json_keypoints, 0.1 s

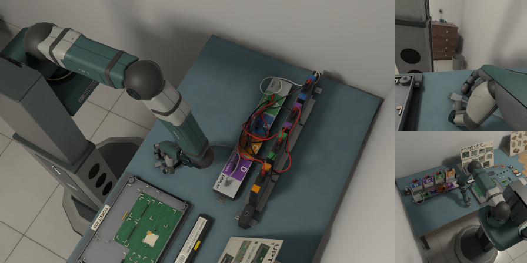R 33 -319 2, -43 29 -85, 55 84 0, 13, tips 17 27 106, 18 67 108, 6 44 74. Base. Camera -356 -826 1431, 35 28 -89, 51 -86 -7
{"arm": {"points": [85.2, -354.1, 104.8, 24.0, -333.2, 2.3, 42.0, -305.6, 2.5], "thumb": [17.5, 27.2, 106.3], "index": [17.6, 66.8, 107.9], "middle": [6.3, 43.6, 74.1]}, "base": [0.0, 0.0, 0.000]}

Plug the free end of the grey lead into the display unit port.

{"arm": {"points": [82.0, -350.7, 98.4, 21.6, -331.1, -4.7, 39.7, -303.4, -4.8], "thumb": [17.5, 27.0, 106.3], "index": [17.8, 66.6, 107.6], "middle": [6.3, 43.6, 74.3]}, "base": [0.1, 0.0, 0.000]}
